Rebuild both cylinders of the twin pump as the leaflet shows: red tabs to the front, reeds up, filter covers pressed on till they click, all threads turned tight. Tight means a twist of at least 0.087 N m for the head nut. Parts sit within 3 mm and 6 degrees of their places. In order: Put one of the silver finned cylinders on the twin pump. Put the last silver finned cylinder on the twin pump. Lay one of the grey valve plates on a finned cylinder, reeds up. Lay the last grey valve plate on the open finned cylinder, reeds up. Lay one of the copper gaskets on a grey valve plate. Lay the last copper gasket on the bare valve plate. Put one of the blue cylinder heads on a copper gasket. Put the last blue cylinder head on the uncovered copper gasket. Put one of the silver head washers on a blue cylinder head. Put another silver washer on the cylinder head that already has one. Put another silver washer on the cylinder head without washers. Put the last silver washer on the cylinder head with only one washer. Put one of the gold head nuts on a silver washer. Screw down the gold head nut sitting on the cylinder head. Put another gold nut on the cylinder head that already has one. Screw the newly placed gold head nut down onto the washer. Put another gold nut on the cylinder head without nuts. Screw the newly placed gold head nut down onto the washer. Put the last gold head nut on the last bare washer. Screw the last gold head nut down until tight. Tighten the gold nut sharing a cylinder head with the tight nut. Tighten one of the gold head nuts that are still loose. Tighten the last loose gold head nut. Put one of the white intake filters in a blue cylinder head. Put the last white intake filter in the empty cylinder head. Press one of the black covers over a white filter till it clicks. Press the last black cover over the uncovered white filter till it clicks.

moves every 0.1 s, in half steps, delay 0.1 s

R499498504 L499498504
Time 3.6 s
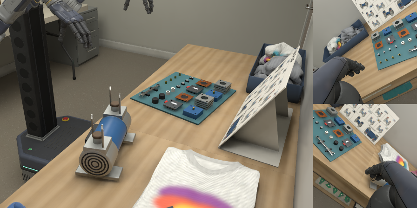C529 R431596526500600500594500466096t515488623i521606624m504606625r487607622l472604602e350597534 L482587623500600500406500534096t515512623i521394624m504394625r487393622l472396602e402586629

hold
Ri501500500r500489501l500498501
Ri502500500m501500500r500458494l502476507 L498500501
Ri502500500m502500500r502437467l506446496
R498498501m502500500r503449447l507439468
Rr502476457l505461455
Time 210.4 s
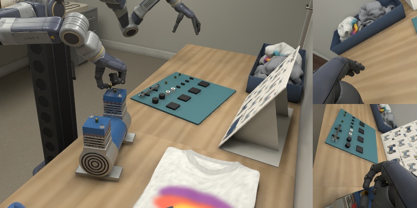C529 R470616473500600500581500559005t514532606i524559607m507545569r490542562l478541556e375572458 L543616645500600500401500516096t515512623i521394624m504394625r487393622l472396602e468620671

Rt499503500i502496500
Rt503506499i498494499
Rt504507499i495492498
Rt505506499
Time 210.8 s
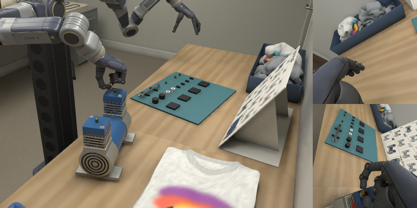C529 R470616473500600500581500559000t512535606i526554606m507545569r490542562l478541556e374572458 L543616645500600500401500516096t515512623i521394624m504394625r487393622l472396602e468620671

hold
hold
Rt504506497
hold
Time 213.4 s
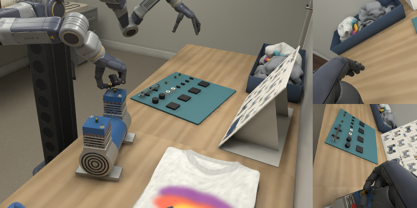C529 R470615473500600500581500559003t517532607i518556608m507544574r490540566l479539559e375572458 L543616645500600500401500516096t515512623i521394624m504394625r487393622l472396602e468620671

Rt501506497m500500497r500500497
Rt501506497i501496498l501500497
Rm500500497r500500497
Rt500503499i500497499m500500497r500500497l501500498
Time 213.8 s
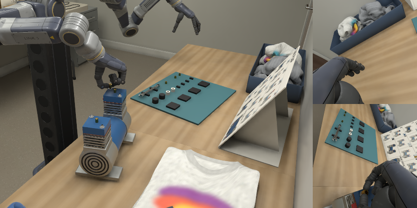C529 R470616473500600500581500559001t518534606i519556608m507544571r490540563l479539557e374572458 L543616645500600500401500516096t515512623i521394624m504394625r487393622l472396602e468620671

Rt500502499i500498499m500500497l500500498
Rm500500497r500501498
Rm500500499l500501499
hold
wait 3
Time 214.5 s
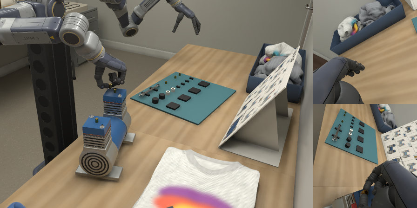C529 R470616473500600500581500559001t518534606i519556608m507544567r490541560l479540554e374572458 L543616645500600500401500516096t515512623i521394624m504394625r487393622l472396602e468620671

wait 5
Rt501503499m500500501r500500501l500500501
Rt500499500i500504500m500500502r500500502l500500502
Rt500498500i501505500m500500503r500500503
Rt497498499i504504500m500500503r500500503l500500502
Rt493500500i507500500m500500503l501500502
Rt490502500i508497500r500500502
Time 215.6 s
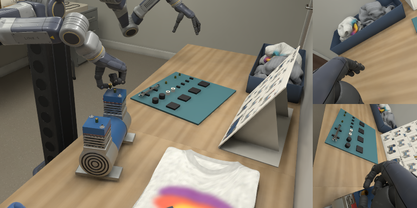C529 R470616473500600500581500559006t515532606i523561608m507544571r490541564l479540557e375572458 L543616645500600500401500516096t515512623i521394624m504394625r487393622l472396602e468620671

Ri505496500m500500502l500500502
Rt498504499i501495499r500500502
Rt503506499i497493499
Rt505508498i495492497m500501501
